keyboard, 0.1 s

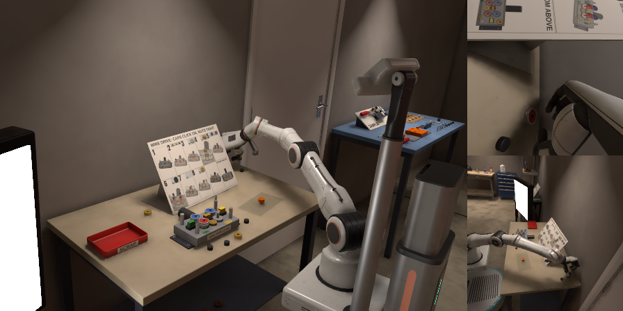R 10 752 2020, -3 81 59, -100 0 -6, 25, tips 23 34 154, 24 98 156, 9 61 106, -14 57 94, -31 55 84. Base. Camera 794, 2 34 94, 100 -6 0

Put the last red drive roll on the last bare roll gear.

> r1
